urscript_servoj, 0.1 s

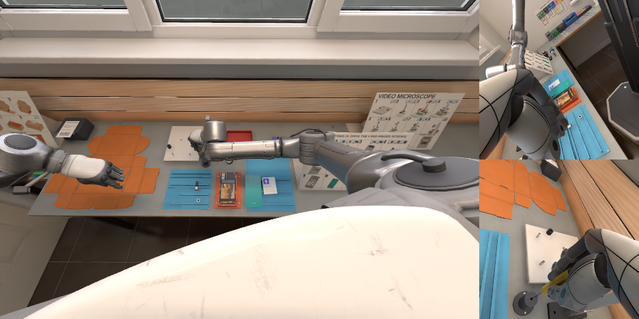R joints 39 25 -69 92 18 -53 42, 608 13 127, 3 -2 -100, 79 61 2, 4, tips 17 38 134, 26 59 135, 8 58 135, -11 38 70. L joints 53 79 -88 96 -38 57 67, 451 300 273, -6 -16 -98, 31 94 -17, 0, tips 23 -48 87, 19 -52 135, 6 -47 80, -11 -44 71. Torso joints 908. Base. Head -18 60. Camera 119 -19 827, 47 -16 -87, -31 -95 0
servoj([0.6805, 0.4349, -1.2043, 1.6057, 0.3225, -0.9279, 0.7394]) # right
rq_move(245) # right
set_thumb([0.017, 0.038, 0.134]) # right
set_index([0.026, 0.059, 0.135]) # right
set_middle([0.008, 0.058, 0.135]) # right
set_ring([-0.011, 0.038, 0.070]) # right
servoj([0.9275, 1.3739, -1.5321, 1.6778, -0.6574, 0.9964, 1.1708]) # left
rq_move(255) # left
set_thumb([0.023, -0.048, 0.087]) # left
set_index([0.019, -0.052, 0.135]) # left
set_middle([0.006, -0.047, 0.080]) # left
set_ring([-0.011, -0.044, 0.071]) # left
set_torso([0.908])
set_base([0.000, 0.000, 0.0000])
set_head([-0.3152, 1.0462])

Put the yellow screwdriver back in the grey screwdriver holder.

servoj([0.6789, 0.4333, -1.2047, 1.6025, 0.3200, -0.9248, 0.7391]) # right
rq_move(255) # right
set_thumb([0.020, 0.055, 0.128]) # right
set_index([0.024, 0.050, 0.132]) # right
set_middle([0.006, 0.048, 0.130]) # right
set_index([0.018, -0.052, 0.135]) # left
set_base([0.000, 0.000, 0.0001])
set_head([-0.3127, 1.0462])
